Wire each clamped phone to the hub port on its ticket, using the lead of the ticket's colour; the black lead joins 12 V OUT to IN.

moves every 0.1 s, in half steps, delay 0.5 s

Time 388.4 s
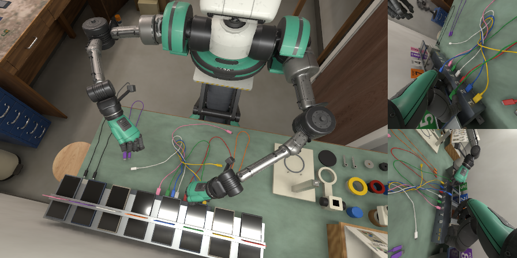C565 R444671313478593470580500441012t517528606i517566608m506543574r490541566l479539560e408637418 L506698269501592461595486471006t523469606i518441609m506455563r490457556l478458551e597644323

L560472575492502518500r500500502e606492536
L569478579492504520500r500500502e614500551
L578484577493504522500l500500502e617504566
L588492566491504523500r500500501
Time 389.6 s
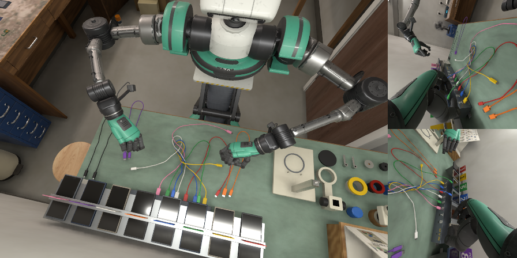C565 R444671314478593470580500441012t517528606i517566608m506543574r490541566l479539560e408637419 L539686299473582449594510466014t517473606i517432608m506456574r490459566l478460559e647641351

L511512467e489502486
L507506478
L503502487
hold
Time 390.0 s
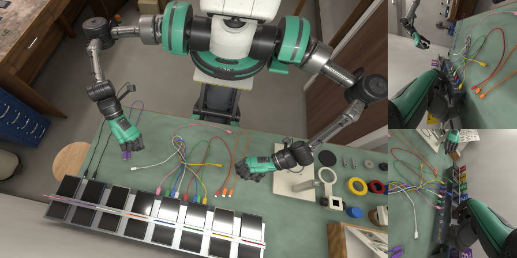C565 R444671313478593470580500440012t517528606i517566608m506543574r490541566l479539560e408637419 L551692286472581449593511466014t517473606i517432608m506456574r490459566l479461560e649643353

L500500500
hold
B500499500
B500492500
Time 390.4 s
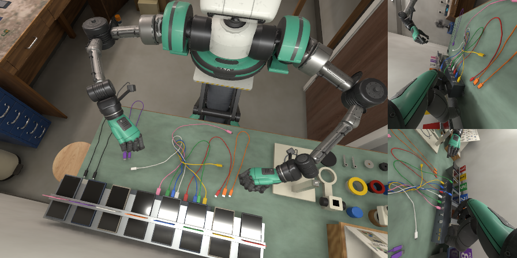C565 R444671313478593470580500441012t517528606i517566608m506543574r490541566l479539560e408637419 L554695278472581449593511466014t517473606i517432608m506456574r490459566l479461560e646644350

B500480500
B499467500
B498459500
B498457500
B499462500
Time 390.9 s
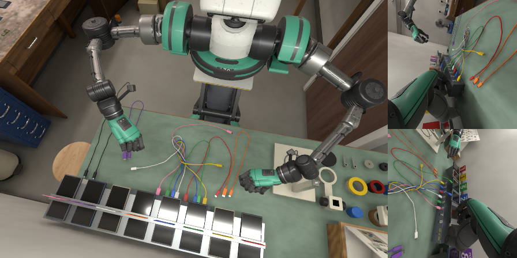C565 R444671313478593470580500441012t517528606i517566608m506543574r490541566l479539560e408637419 L554695277472581449593511466014t517473606i517432608m506456574r490459566l479461560e646644350

B500472500
B500486500
hold
hold
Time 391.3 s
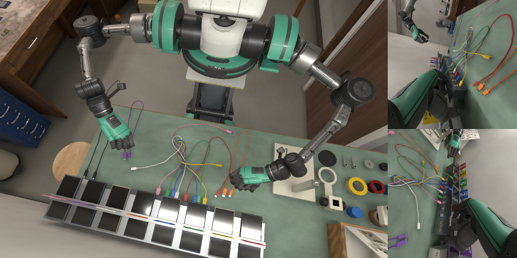C565 R432671316478593470580500440012t517528606i517566608m506543574r490541566l479539560e396638421 L542695280472581449593511466014t517473606i517432608m506456574r490459566l479461560e634644353

hold
hold
hold
hold
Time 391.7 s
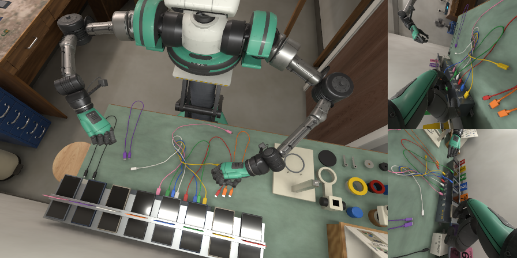C565 R418671319478593470580499441012t517528606i517566608m506543574r490541566l479539560e384637424 L529695283473581449594510466014t517473606i517432608m506456574r490459566l479461560e622644356

hold
hold
hold
L498508502t500501500i500499499
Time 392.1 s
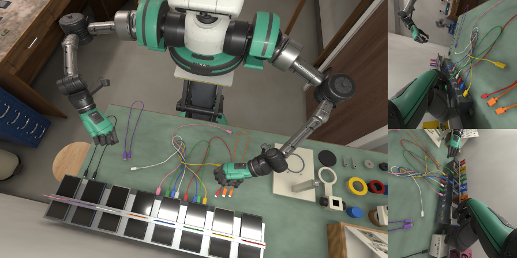C565 R420671319478593470580500441012t517528606i517566608m506543574r490541566l479539560e384637424 L531695283472581449593511466014t517473606i517432608m506456574r490459566l479461560e622644356

L498518502t499507501i499494500
L499530504t498512502i498488501
L501540506t497516510i498484510
L502550508t498515514i498483517
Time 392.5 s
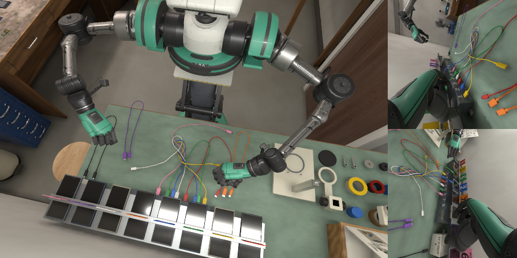C565 R420671319478593470580500441012t517528606i517566608m506543574r490541566l479539560e384637424 L530695283472581449594511466014t517473606i517432608m506456574r490459566l479461560e622644356

L499554506t499512514
L499550504t501506509
L500542502t502501504
L500530502t501501501
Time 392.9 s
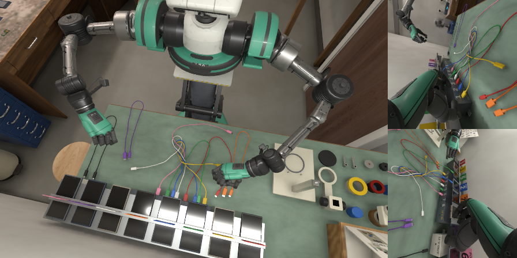C565 R420671319478593470580500440012t517528606i517566608m506543574r490541566l479539560e384637424 L530699283472581449594510466023t517480607i516427608m506456574r490459566l479461560e622646356

L500520502
L500510500t499501500
hold
hold
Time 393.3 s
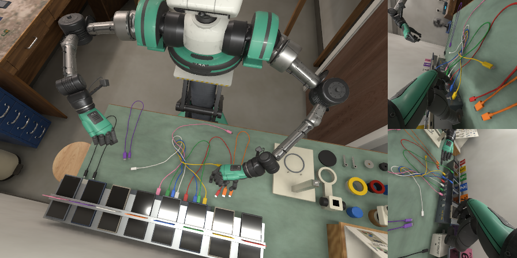C565 R420671319478593470580500440012t517528606i517566608m506543574r490541566l479539560e384637424 L530709284472581449593510466048t515496622i514409625m506456574r490459566l479461560e621650356

hold
L508508517500502500500
L513520530
L512532528e511500514
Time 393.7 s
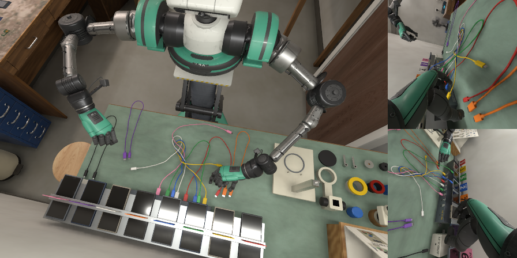C565 R420671319478593470580500440012t517528606i517566608m506543574r490541566l479539560e384637424 L530715285472581449593510466049t516497624i514410625m506456574r490459566l479461560e620652356

L508538519e503506505
L506532507e498510502
L500526502e496512501
L500512500e496506499
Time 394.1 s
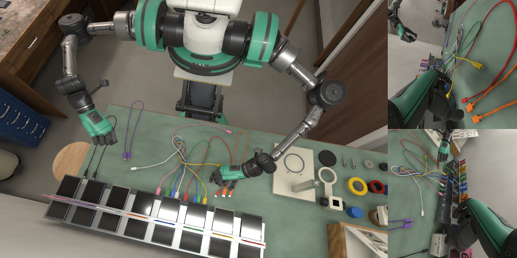C565 R420671319478593470580500441012t517528606i517566608m506543574r490541566l479539560e384637424 L531716287472581449593510465049t515497625i514410625m506456574r490459566l479461560e621652356

L500504500e498502498
L501502496e497502497
L500502490e495504495
L500500484e492504493
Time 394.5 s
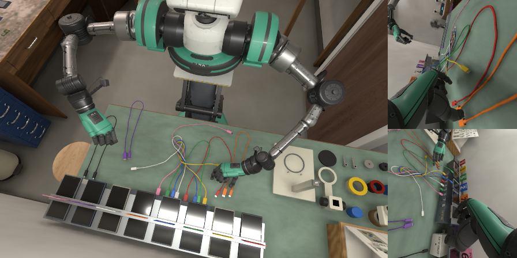C565 R420671319478593470580500441012t517528606i517566608m506543574r490541566l479539560e384638424 L532723290472581449593510465049t515497625i514410625m506456574r490459566l479461560e622653358

L500500480e490506492
L498500480e490506490
L498500482e490506490
L506500482500500502500t502501499e495504495
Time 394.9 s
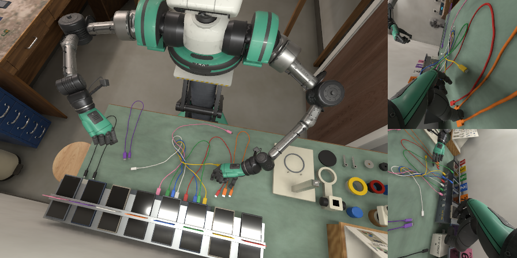C565 R420671319478593470580500440012t517528606i517566608m506543574r490541566l479539560e384637424 L532725290472581449593510465048t514496625i514410625m506456574r490459566l479461560e621654358

L517500486
L525502490
L525502492t502502500
L523502491
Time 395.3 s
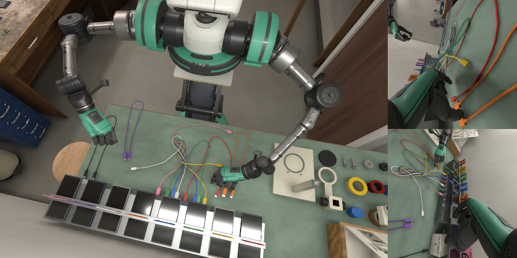C565 R420671319478593470580500440012t517528606i517566608m506543574r490541566l479539560e384637424 L532725286472582449593510465049t514496625i514410625m506456574r490459566l479461560e619655356

L521500491
L519502492
L517502492
L517502494
